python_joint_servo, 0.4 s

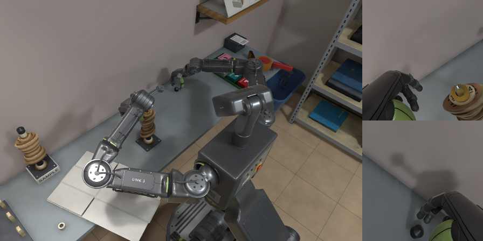R joints 100 53 -108 87 72 -51 43, 602 -311 57, 0 0 -100, 100 0 0, 41, tips 15 19 124, 23 75 126, 6 75 125, -10 40 67, -21 39 59. L joints 104 45 -73 118 77 -93 73, 449 128 239, 0 -9 -100, -100 1 0, 56, tips 17 -4 122, 18 -95 124, 4 -56 109, -10 -40 66, -22 -39 60. Torso joints 292. Base. Camera -205 618 1123, 42 -52 -74, -73 -68 6
right.servo_j([1.740, 0.933, -1.882, 1.518, 1.256, -0.883, 0.746])
right.gripper.move(0.041)
right.move_thumb(0.015, 0.019, 0.124)
right.move_index(0.023, 0.075, 0.126)
right.move_middle(0.006, 0.075, 0.125)
right.move_ring(-0.010, 0.040, 0.067)
right.move_little(-0.021, 0.039, 0.059)
left.servo_j([1.811, 0.782, -1.276, 2.061, 1.345, -1.627, 1.273])
left.gripper.move(0.056)
left.move_thumb(0.017, -0.004, 0.122)
left.move_index(0.018, -0.095, 0.124)
left.move_middle(0.004, -0.056, 0.109)
left.move_ring(-0.010, -0.040, 0.066)
left.move_little(-0.022, -0.039, 0.060)
torso.move(0.292)
base.move(0.000, 0.000, 0.000)

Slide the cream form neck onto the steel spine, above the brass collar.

right.move_middle(0.006, 0.074, 0.125)
right.move_little(-0.021, 0.040, 0.059)
left.gripper.move(0.096)
left.move_thumb(0.015, 0.013, 0.123)
left.move_index(0.024, -0.105, 0.125)
left.move_middle(0.007, -0.105, 0.125)
left.move_little(-0.021, -0.039, 0.059)
